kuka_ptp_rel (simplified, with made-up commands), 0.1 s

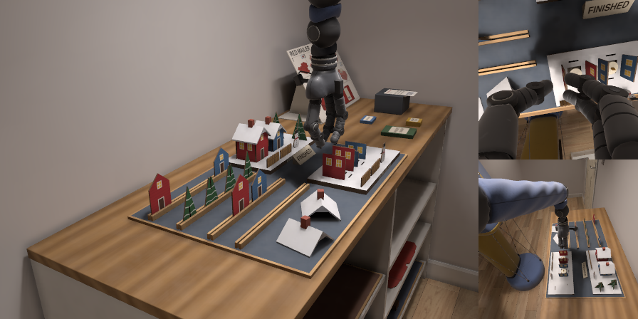R joints 108 37 -122 117 -69 4 -94, 665 -216 137, -1 -7 -100, -17 -98 7, 16, tips 0 -20 177, 15 19 178, -15 19 178. Torso joints 778. Base. Camera 197 791 513, 55 -75 -37, -81 -58 -4

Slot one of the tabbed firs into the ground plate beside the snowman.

PTP_REL {A1 0.33, A2 -0.99, A3 0.60, A4 -1.26, A5 -0.32, A6 1.30, A7 4.14}
GRIP(16.8)
SET_torso({t1 -1.6})
